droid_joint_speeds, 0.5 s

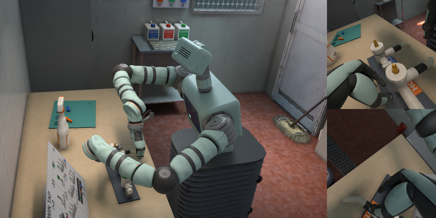R joints 113 28 -78 101 118 -77 26, 409 105 116, 0 -28 -96, -3 96 -28, 16, tips 13 19 104, 13 60 105, 5 37 63. L joints 79 48 -52 84 139 -102 5, 517 106 58, -42 12 -90, -9 98 17, 7, tips 13 -25 104, 13 -53 105, 5 -36 62. Torso joints 127. Base. Camera 676 1163 973, -28 -82 -50, -96 27 8

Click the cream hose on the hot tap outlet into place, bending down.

[-0.14, -0.05, -0.03, -0.01, -0.14, 0.07, -0.14, 0.80, 0.000, 0.000, 0.000, 0.000, 0.000, 0.000, 0.000, 0.000, 0.000, 0.00, 0.00, 0.00, 0.00, 0.00, 0.00, 0.00, 0.91, 0.000, 0.000, 0.000, 0.000, 0.000, 0.000, 0.000, 0.000, 0.000, 0.000, 0.000, 0.000, 0.000]
